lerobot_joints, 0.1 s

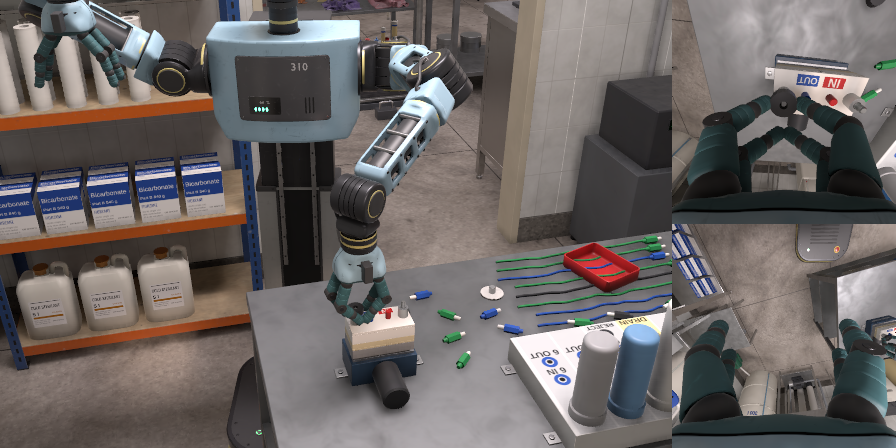R joints 167 58 -130 96 -51 116 123, 363 -331 489, 0 0 -100, 0 100 0, 112, tips 19 -66 131, 19 66 131, -19 66 131, -19 -66 131. L joints 106 19 -128 64 -61 69 144, 586 160 146, 0 0 -100, -34 94 0, 21, tips 18 18 130, 19 -19 131, -19 -6 127, -19 6 126. Torso joints 771. Base. Camera 1599 171 908, -86 -4 -50, -3 100 -2
{"right_j1.pos": 166.9, "right_j2.pos": 58.3, "right_j3.pos": -129.6, "right_j4.pos": 96.3, "right_j5.pos": -51.4, "right_j6.pos": 115.7, "right_j7.pos": 123.4, "right_grip.pos": 100, "right_thumb_x.pos": 18.6, "right_thumb_y.pos": -65.9, "right_thumb_z.pos": 131.1, "right_index_x.pos": 18.6, "right_index_y.pos": 65.7, "right_index_z.pos": 131.2, "right_middle_x.pos": -18.6, "right_middle_y.pos": 65.7, "right_middle_z.pos": 131.2, "right_ring_x.pos": -18.6, "right_ring_y.pos": -65.7, "right_ring_z.pos": 131.2, "left_j1.pos": 105.7, "left_j2.pos": 18.8, "left_j3.pos": -128.2, "left_j4.pos": 64.0, "left_j5.pos": -60.5, "left_j6.pos": 68.7, "left_j7.pos": 144.3, "left_grip.pos": 19, "left_thumb_x.pos": 18.0, "left_thumb_y.pos": 18.2, "left_thumb_z.pos": 130.2, "left_index_x.pos": 18.6, "left_index_y.pos": -19.1, "left_index_z.pos": 131.0, "left_middle_x.pos": -18.6, "left_middle_y.pos": -5.9, "left_middle_z.pos": 126.5, "left_ring_x.pos": -18.6, "left_ring_y.pos": 6.1, "left_ring_z.pos": 126.5, "t1.pos": 770.8, "forward.pos": 0.0, "left.pos": 0.0, "turn_left.pos": 0.0}

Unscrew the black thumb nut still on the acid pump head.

{"right_j1.pos": 166.8, "right_j2.pos": 58.2, "right_j3.pos": -129.6, "right_j4.pos": 96.2, "right_j5.pos": -51.4, "right_j6.pos": 115.7, "right_j7.pos": 123.3, "right_grip.pos": 100, "right_thumb_x.pos": 18.6, "right_thumb_y.pos": -65.8, "right_thumb_z.pos": 131.2, "right_index_x.pos": 18.6, "right_index_y.pos": 65.7, "right_index_z.pos": 131.2, "right_middle_x.pos": -18.6, "right_middle_y.pos": 65.7, "right_middle_z.pos": 131.2, "right_ring_x.pos": -18.6, "right_ring_y.pos": -65.7, "right_ring_z.pos": 131.2, "left_j1.pos": 106.0, "left_j2.pos": 18.8, "left_j3.pos": -129.1, "left_j4.pos": 64.1, "left_j5.pos": -59.8, "left_j6.pos": 68.4, "left_j7.pos": 151.1, "left_grip.pos": 24, "left_thumb_x.pos": 18.0, "left_thumb_y.pos": 22.2, "left_thumb_z.pos": 130.2, "left_index_x.pos": 18.6, "left_index_y.pos": -22.6, "left_index_z.pos": 131.0, "left_middle_x.pos": -18.6, "left_middle_y.pos": -10.0, "left_middle_z.pos": 126.5, "left_ring_x.pos": -18.6, "left_ring_y.pos": 10.1, "left_ring_z.pos": 126.5, "t1.pos": 770.6, "forward.pos": 0.1, "left.pos": 0.0, "turn_left.pos": 0.0}
